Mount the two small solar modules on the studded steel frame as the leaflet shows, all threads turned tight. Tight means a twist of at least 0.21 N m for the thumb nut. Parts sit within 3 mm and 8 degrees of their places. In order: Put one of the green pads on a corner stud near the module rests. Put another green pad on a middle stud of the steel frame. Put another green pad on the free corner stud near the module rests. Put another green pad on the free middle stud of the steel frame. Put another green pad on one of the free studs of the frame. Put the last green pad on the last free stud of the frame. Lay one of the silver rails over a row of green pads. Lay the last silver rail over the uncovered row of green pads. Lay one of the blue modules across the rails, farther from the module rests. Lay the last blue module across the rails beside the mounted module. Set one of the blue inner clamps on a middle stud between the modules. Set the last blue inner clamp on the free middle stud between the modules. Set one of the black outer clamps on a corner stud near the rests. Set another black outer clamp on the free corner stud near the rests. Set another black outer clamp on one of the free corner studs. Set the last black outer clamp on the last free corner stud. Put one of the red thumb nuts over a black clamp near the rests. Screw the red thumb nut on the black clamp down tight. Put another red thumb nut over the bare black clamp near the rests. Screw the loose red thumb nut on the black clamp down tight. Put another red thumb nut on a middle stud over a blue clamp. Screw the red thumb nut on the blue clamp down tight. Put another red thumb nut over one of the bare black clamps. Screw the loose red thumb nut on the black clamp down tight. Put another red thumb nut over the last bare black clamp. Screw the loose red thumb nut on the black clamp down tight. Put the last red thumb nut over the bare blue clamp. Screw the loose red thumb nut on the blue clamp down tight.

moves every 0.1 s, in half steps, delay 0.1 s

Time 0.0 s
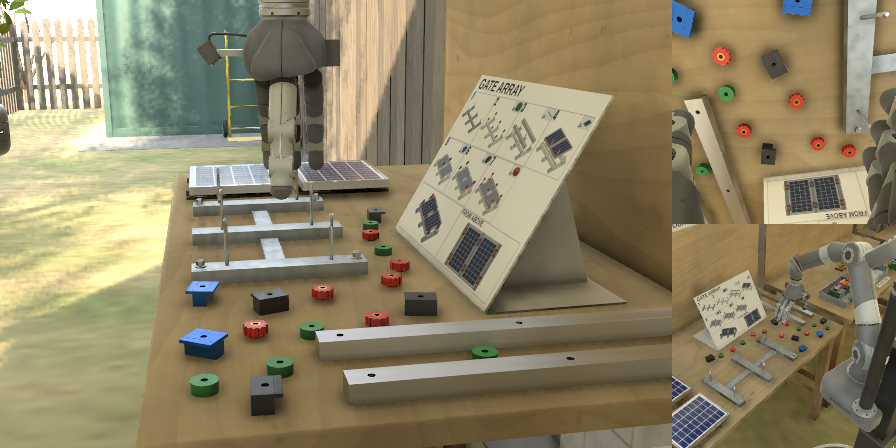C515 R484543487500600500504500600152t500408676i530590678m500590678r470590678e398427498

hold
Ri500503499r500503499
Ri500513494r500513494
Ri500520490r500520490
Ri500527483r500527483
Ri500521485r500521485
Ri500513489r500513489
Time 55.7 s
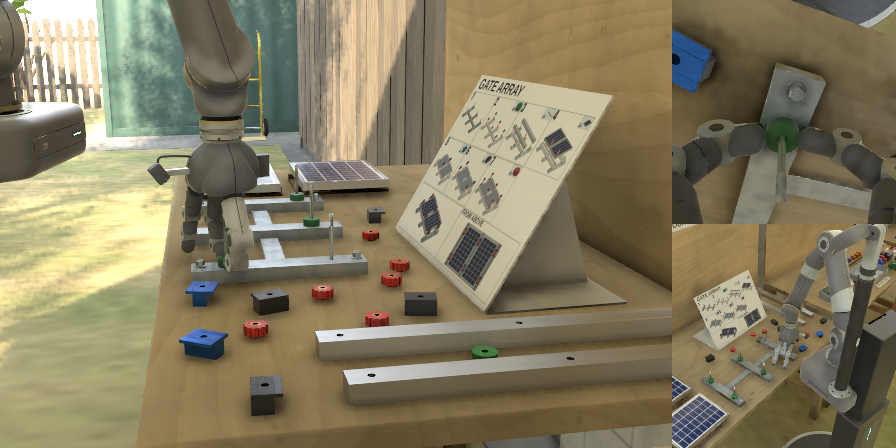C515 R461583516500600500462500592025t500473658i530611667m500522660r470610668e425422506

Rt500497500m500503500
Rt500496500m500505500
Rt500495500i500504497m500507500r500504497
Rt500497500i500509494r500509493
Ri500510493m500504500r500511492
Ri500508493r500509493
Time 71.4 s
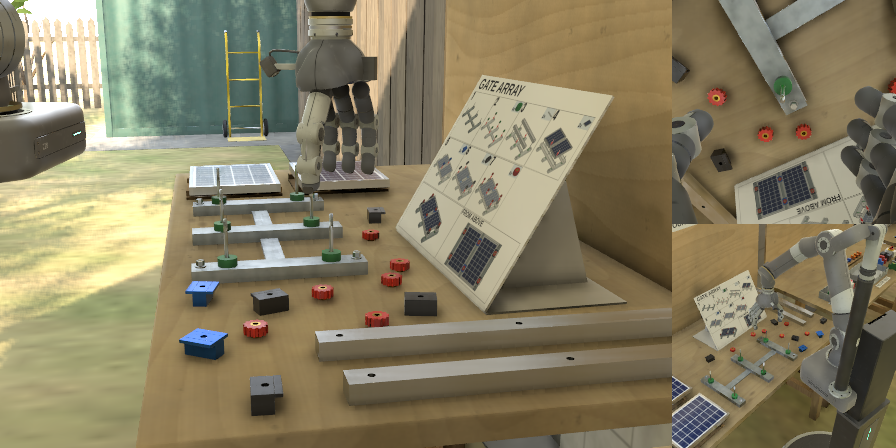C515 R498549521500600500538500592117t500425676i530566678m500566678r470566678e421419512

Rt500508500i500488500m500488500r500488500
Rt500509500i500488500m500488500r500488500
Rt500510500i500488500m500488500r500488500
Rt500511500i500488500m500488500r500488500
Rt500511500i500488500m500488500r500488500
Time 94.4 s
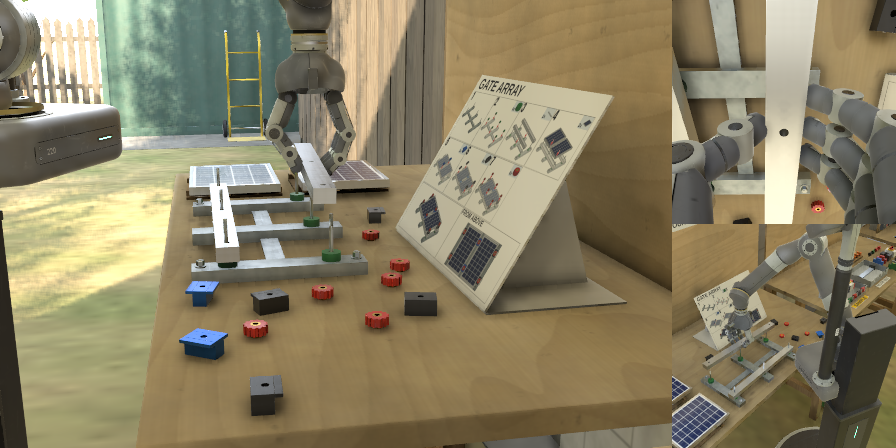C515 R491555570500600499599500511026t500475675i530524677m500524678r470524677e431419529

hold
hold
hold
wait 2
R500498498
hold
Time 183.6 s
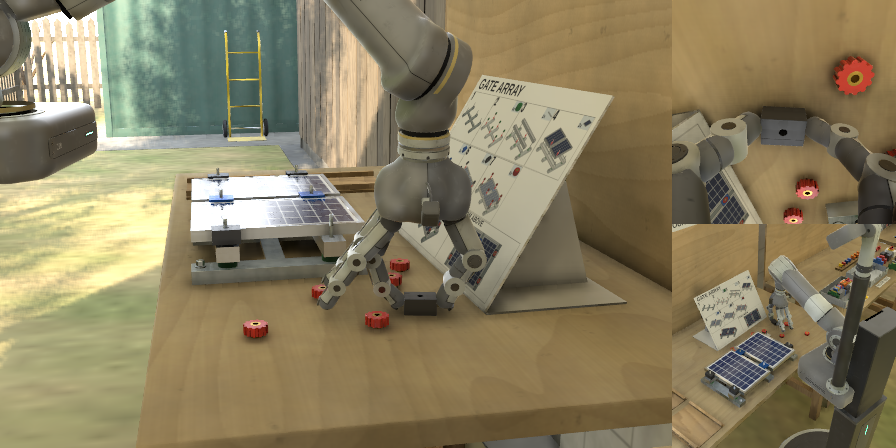C515 R525581478501599512400500509037t500468676i530613667m500528678r470611668e467460531

R495454506
R479444530500494500500i500501499
R461440558500490500500i500499501
R449446581500486502500
R441458592500484502500
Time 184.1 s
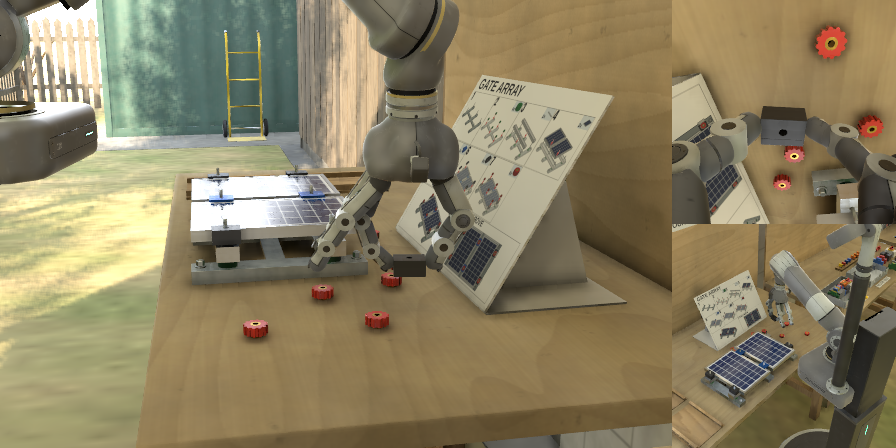C515 R520568485501599512400501505037t500468676i530612667m500528678r470611668e460449537

R439464596500484502500
R439464596500484502500
R441464590500486502500
R447470580502486502500
R461478558502490502500
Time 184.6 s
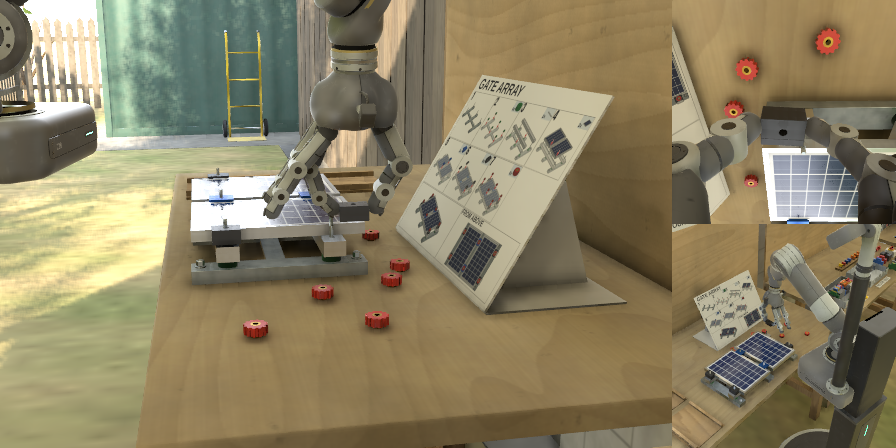C515 R504558510500599512400501491037t500468676i530610668m500528678r470611668e440432551

R478486536500494502500
R492494517
hold
hold
hold
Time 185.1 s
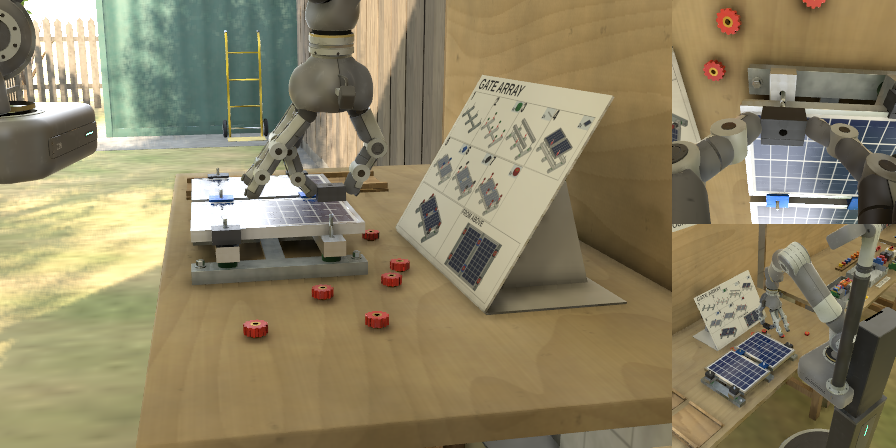C515 R498554519498599512401500485037t500468676i530610668m500528678r470611668e431427554

hold
R500512500500496500500
R500526500
R500528502502498500500
R500524502502498500500
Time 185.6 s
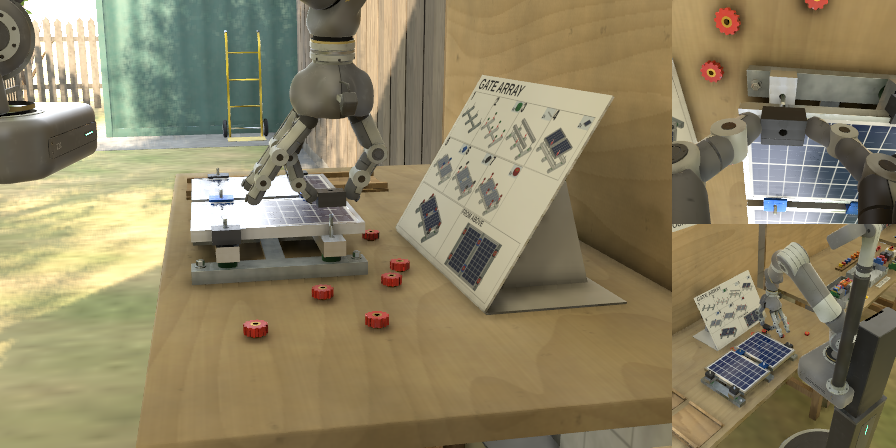C515 R498557519498599512401500484037t500468676i530610668m500528678r470611668e433429554

R500526498
R500530498
R500528500
R498522500
R498512500
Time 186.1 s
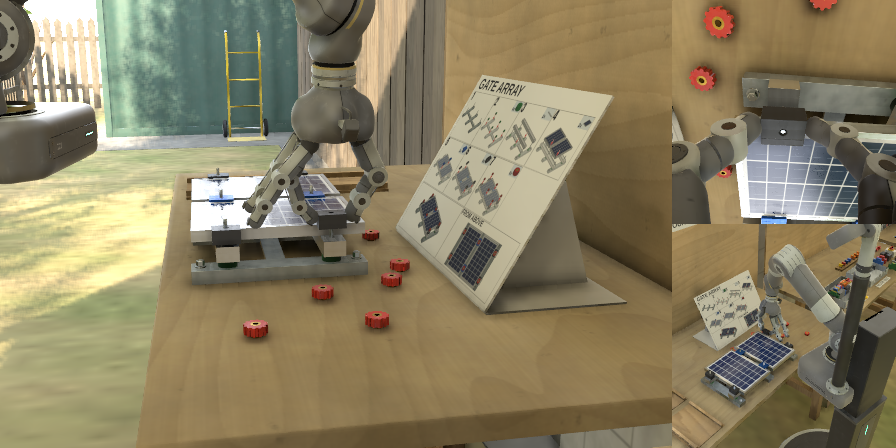C515 R498565519498599513402500483037t500468676i530610668m500528678r470611668e438432554

hold
hold
Rt500502500m500497499r500505496
Rt500501500m500499500r500502499
Rt500499500m500501500r500501500
Rt500498500m500502500
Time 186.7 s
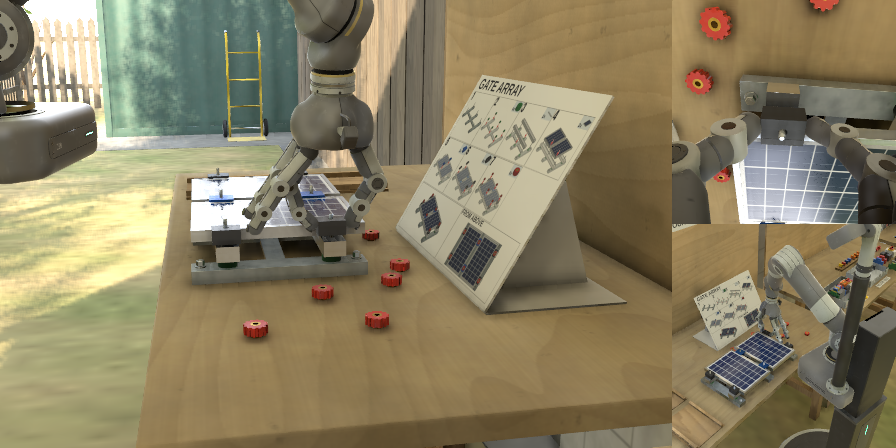C515 R498566519498599513402500483037t500468676i530610668m500528678r470611669e439433554

Rt500496500m500503500
Rt500495500m500504500
Ri500507495m500506500r500507495
Rt500497500i500510492
Ri500511492
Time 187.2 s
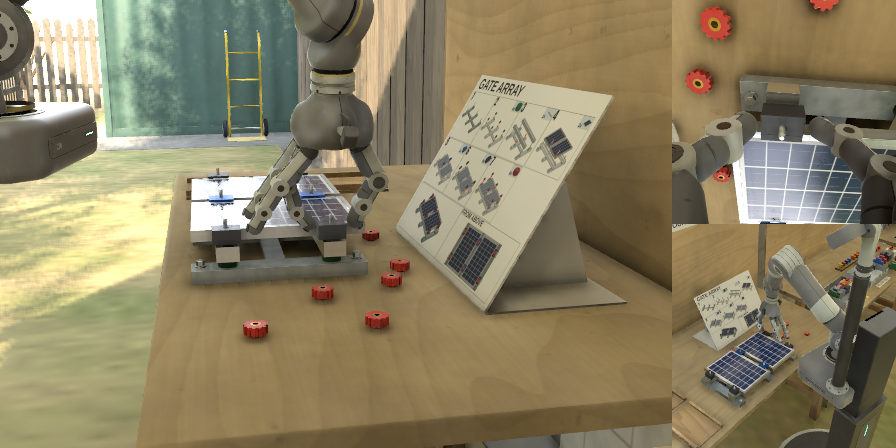C515 R498566519498599513402500483047t500463676i530612667m500533678r470611668e439433554

Ri500508494r500505496
R500498500t500499500i500505496r500505496
R500482500r500505496
R503466494498496500500t500504500i500501499m500496500r500507493
R508466467496472500500t500505500m500495500
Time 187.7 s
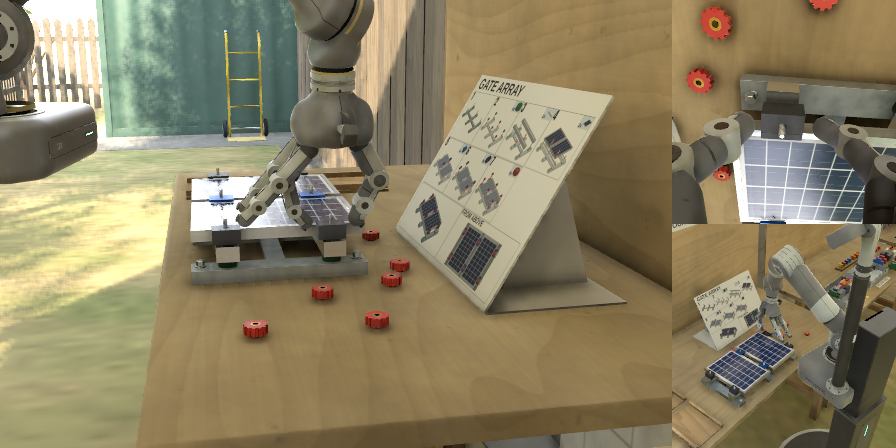C515 R498565519498599513401500483051t500462676i530624658m500536678r470619662e438432554

R516476433496444498500t500505500m500495500
R525500406496422498500t500501500m500498500
R527520390494408497500t500502500m500498500
R527530386494404495500t500502499i500501499m500496499r500505496
R527530386495404491500t500502500m500498500r500505495
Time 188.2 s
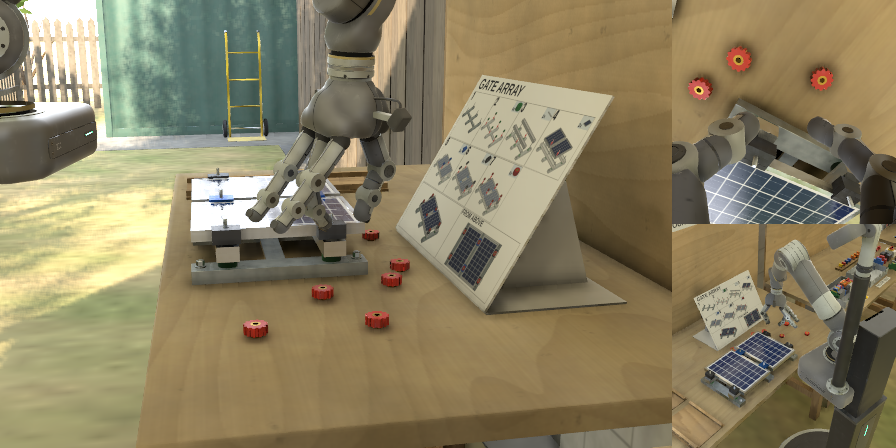C515 R503562500494600506427500432042t500466676i530623658m500531678r470619662e443432541

R527528388497406492500t500503499i500501499m500496499r500504496
R526526392497410492500t500501500i500502498m500501500r500504496
R520522416499428492500i500503497
R512514447499454494500r500505496
R505506474498478496500
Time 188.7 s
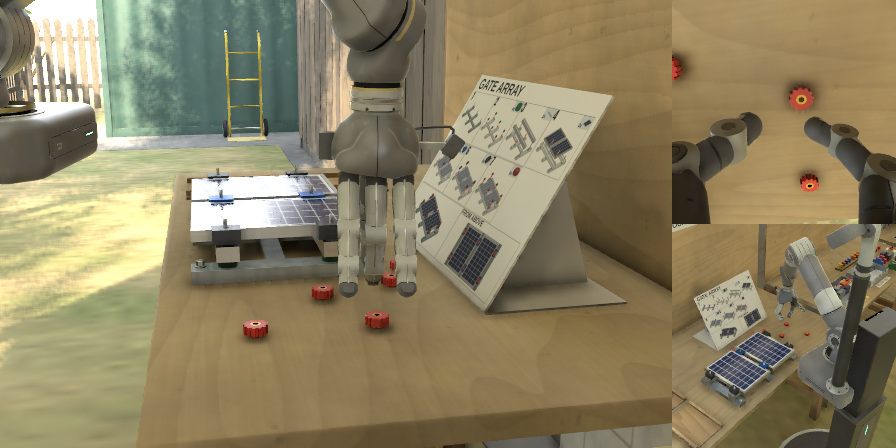C515 R510569471498600501503501400037t500468675i530622659m500529677r470620661e451437518

Rr500505496
R500500500r500502498
R500500500500500500500
Rr500501499
hold
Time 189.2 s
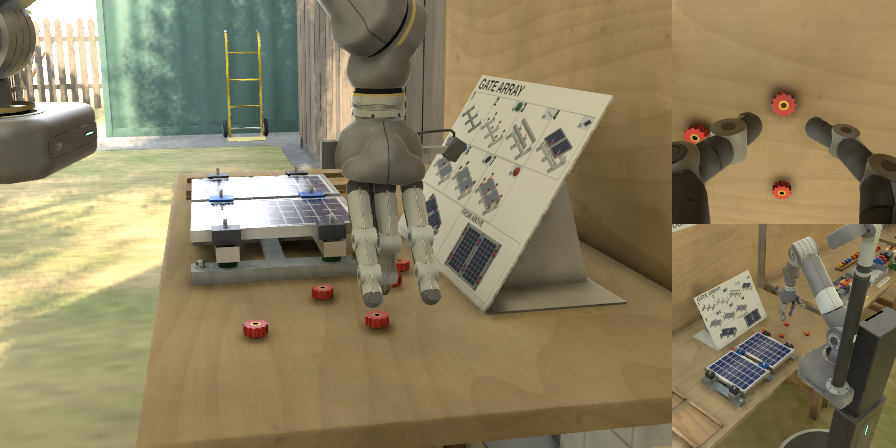C515 R511570468500600500513500401038t500468675i530622659m500529678r470623659e452438515

R500510500500496500500
R500524500500492500500
R500540498500490500500
R500550500500490500500
R500544500
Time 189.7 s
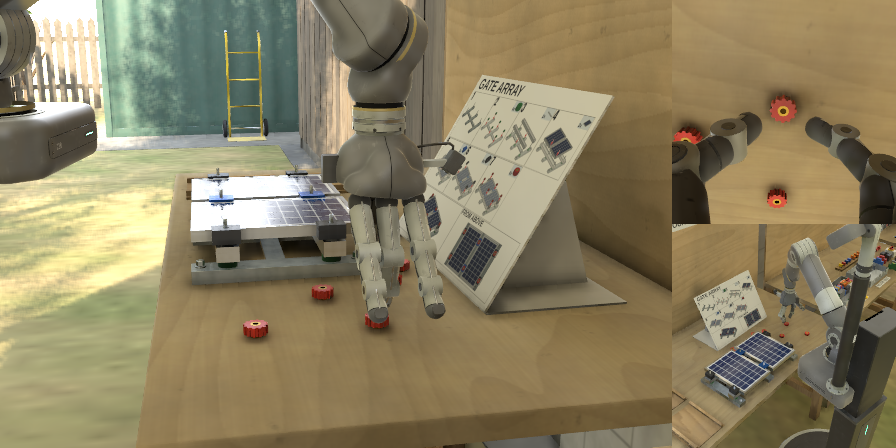C515 R511575467500600500518500402038t500468675i530622659m500529678r470623659e454440514

R500530500500498498500
R500516502
R498504500
Rt500499501
Rt500502500i500501499m500496500r500500499
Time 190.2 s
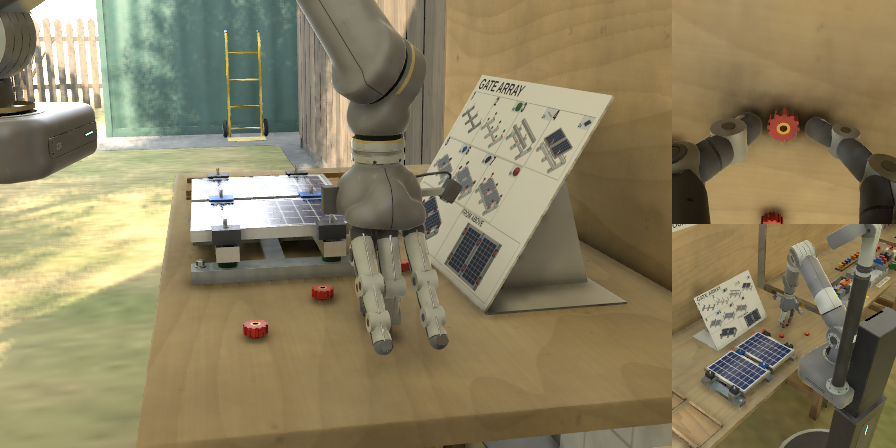C515 R511583467500600500521500402038t500468675i530622659m500529677r470623659e456444512

Rt500504499i500497502m500493499r500496503
Rt500505499i500494505r500494505
Rt500505499i500494505m500495499r500495504
Rt500504499i500497503m500496499r500497502
Rt500503501i500510491m500498501r500511491
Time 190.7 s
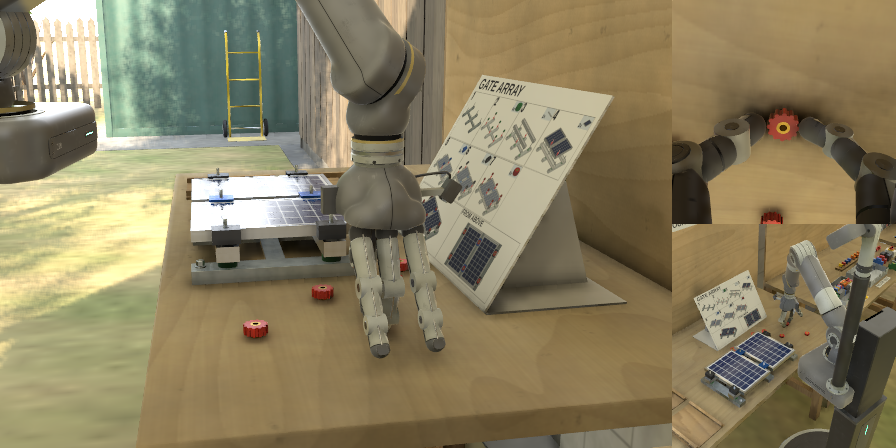C515 R511583467500600501521500402027t500472675i530614666m500523677r470614666e456444512

hold
Rt500499501m500501501
Rt500501499i500499501m500496498r500502498
Rt500502499i500493506m500495498r500495504
Rt500504499m500494499r500492506
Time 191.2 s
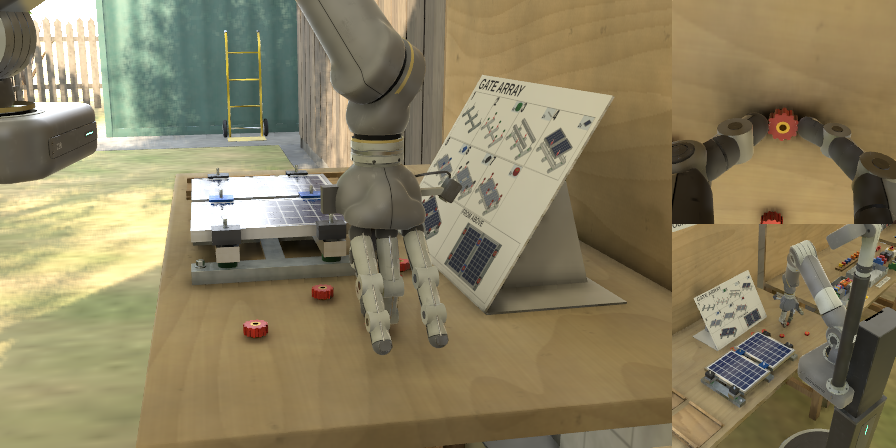C515 R511583467500600500521500402024t500474676i530623658m500522677r470622659e456444512

Rt500504499i500492506r500494504
Ri500492506r500498502
Rt500504499i500492505r500501499
Ri500492505m500494498
Ri500493504r500500499
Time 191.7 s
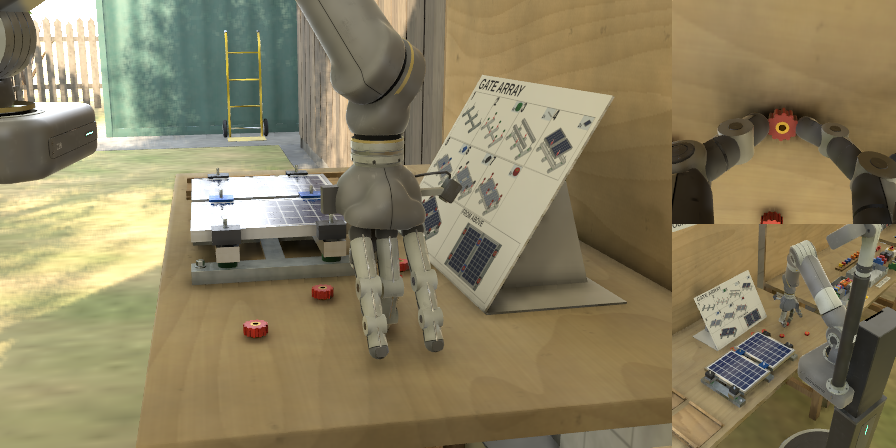C515 R511583467500600500521500402022t500475675i530611668m500520678r470611669e456444512

R500494500i500492504r500496502
R500486500r500494504
R500466502500498500500r500492505
R497446506500494500500
R486438537500464500500r500497501
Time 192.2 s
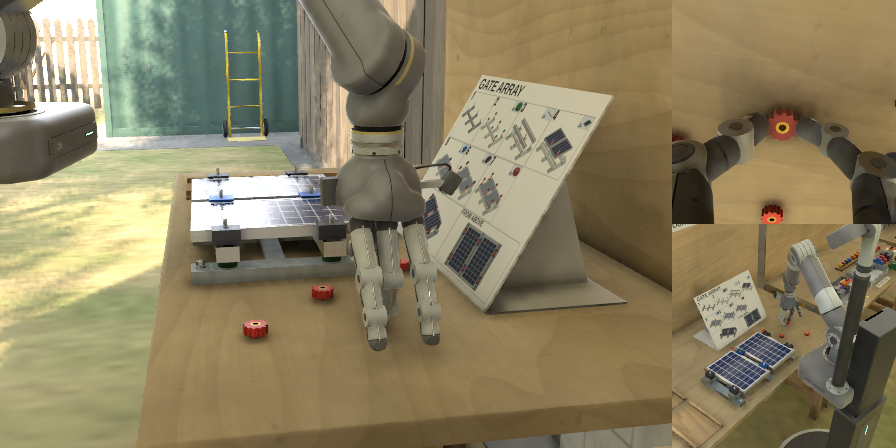C515 R511579467500600500522500402022t500475675i530601673m500520677r470605671e455442512

R470440573500426502500
R459446594498406502500r500498501
R456454600500398500500
R456458602502396502500
R456458600500396502500
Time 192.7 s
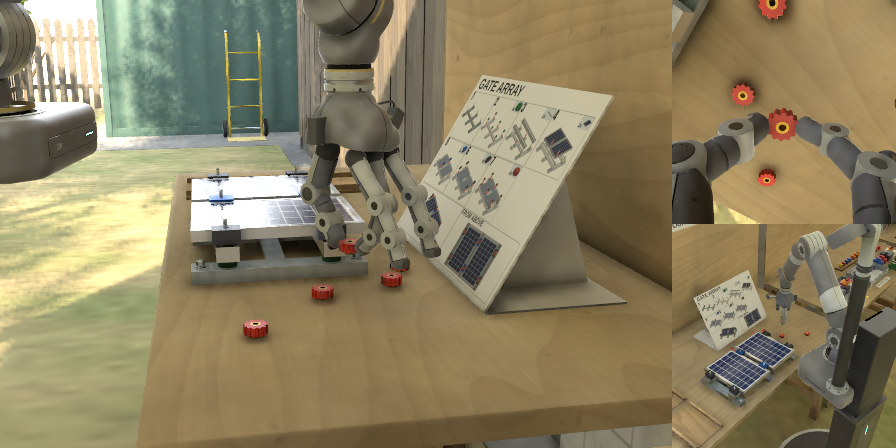C515 R502563487501600500578499438022t500475675i530600673m500520677r470601674e438425517

R456458602500396502500
R454460603500396502500
R456464602502396502500
R456468602502398502500
R456474602500398502500
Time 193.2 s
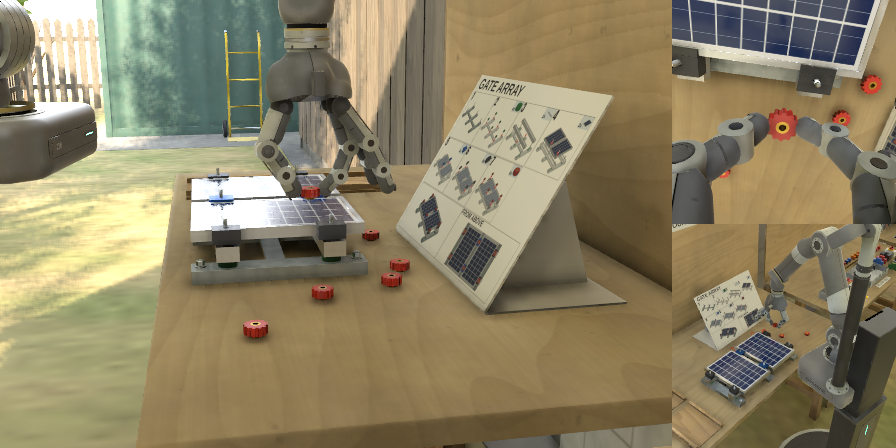C515 R490552515501600500594499534022t500475675i530600673m500520677r470600674e419414521

R456478602500396502500
R456484602502398502500
R456488602502398502500
R458492602502396502500
R456496602500396502500
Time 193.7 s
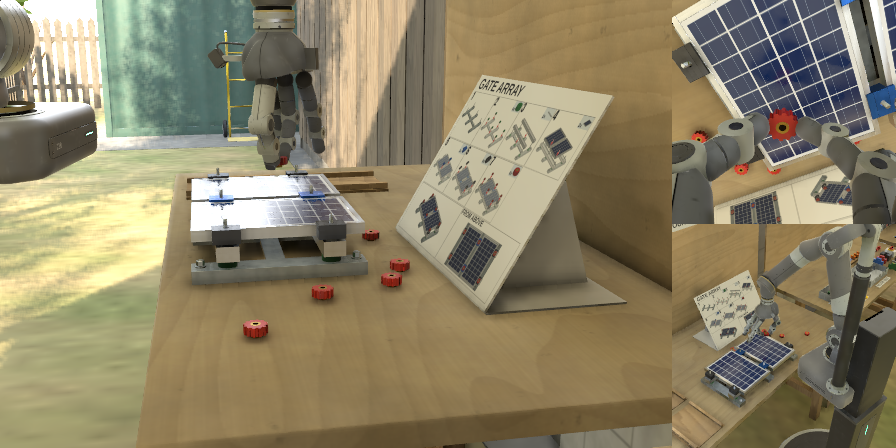C515 R477546543500600500523500597022t500475675i530600673m500520677r470600674e407410525

R456502600500398500500
R456504600502398500500
R456508602502398502500
R456512602502398502500
R458516602502398500500
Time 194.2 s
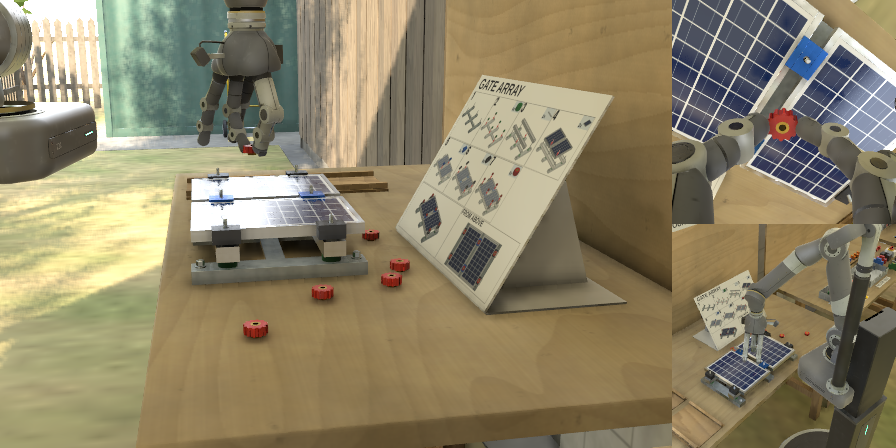C515 R465547571500600499430501571022t500475675i530600673m500520677r470600674e406410530

R458518600502398500500e529512531
R456520600502398500500
R456520602502398500500
R457518598502400500500
R460518590502406500500
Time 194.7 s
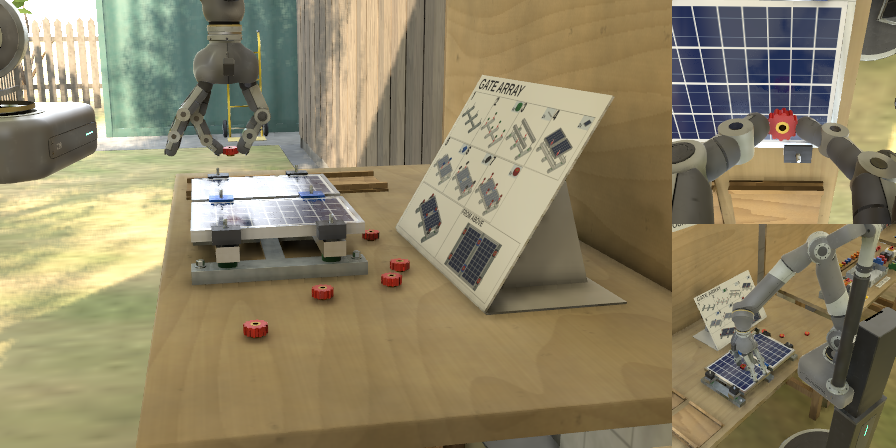C515 R453552599500600500402500479022t500475675i530600673m500520677r470600674e416415539

R470514571502428500500
R481508546502454500500
R490504521502476500500
hold
hold
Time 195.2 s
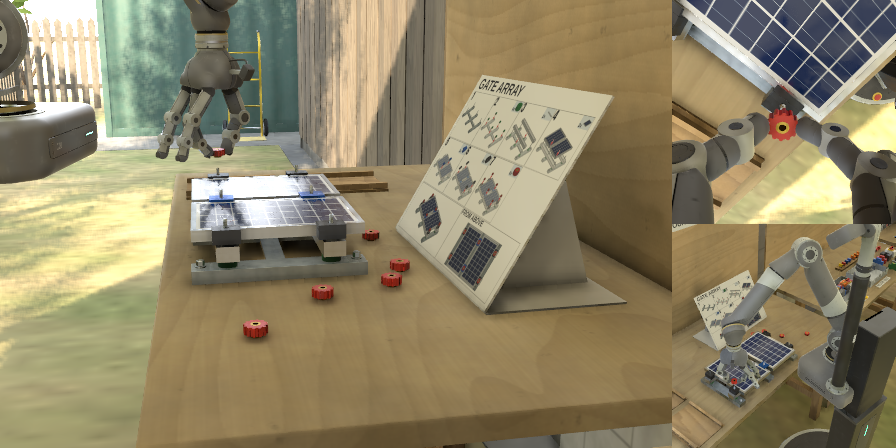C515 R445555616500600500431500428022t500475675i530600673m500520677r470600674e424420546

hold
hold
hold
R500514500
R500528500
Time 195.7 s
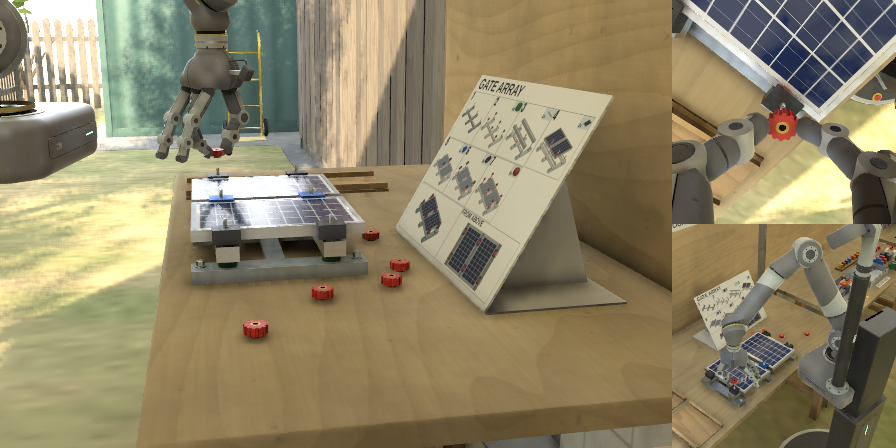C515 R445555616500600500431500428022t500475675i530600673m500520677r470600674e424420546

R500530500
R500522500
R500518500
R500516500
R500510500
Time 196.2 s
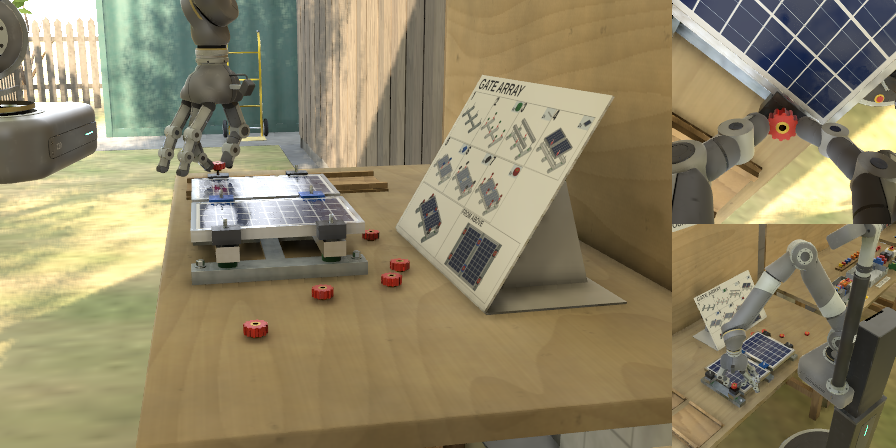C515 R445562616500600500431500428022t500475675i530600673m500520677r470600674e427423549

hold
hold
R502502500498526500500t500506499i500498501m500490497r500499500
R502502500500554500500i500497502r500497501
R500502500500580500500i500496502m500489497r500496501
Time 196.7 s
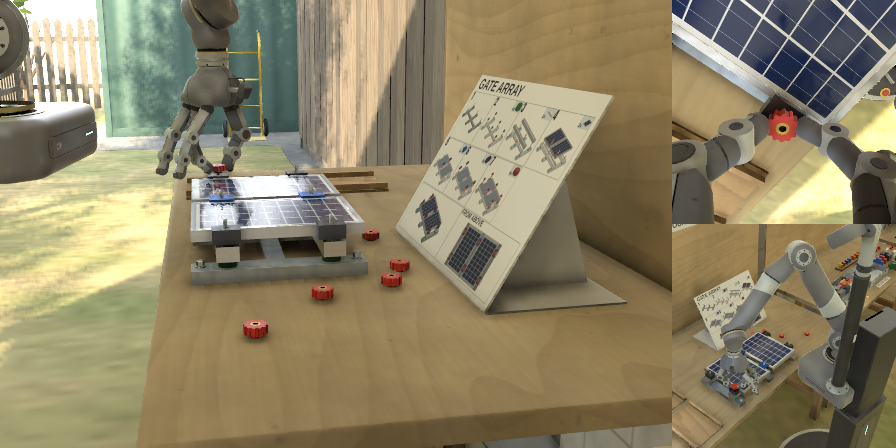C515 R445563616500600500422500438021t500475675i530600674m500520677r470599674e427423550

R500502500500600500500i500496502r500497501
R500504500500610500500r500498501
R500502500500612500500
R502502500500612500500t500506498e469494525
R502502500500612500500
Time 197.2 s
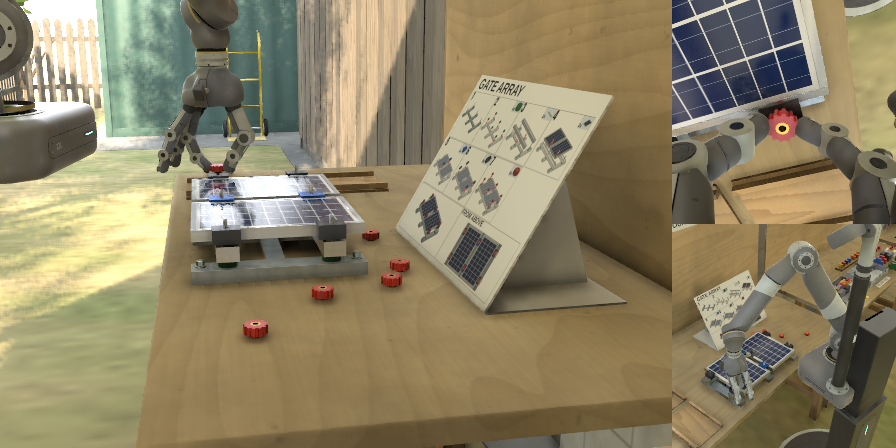C515 R445563616500600500404500530021t500475675i530595676m500520677r470595676e421421554

R500502500500610500500
R500502498500610500500
R500502498500612500500
R500502500500612500500
R500502500500610502500
